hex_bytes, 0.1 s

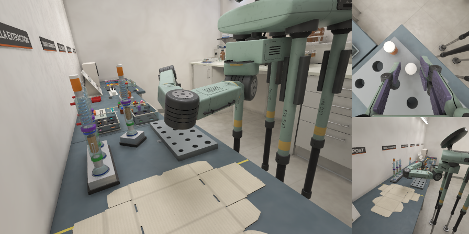R -7 333 942, 16 91 39, 93 0 -36, 40. Base. Camera 1200, -3 36 93, 100 8 0

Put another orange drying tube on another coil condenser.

7D9801846800800800A9C800800800
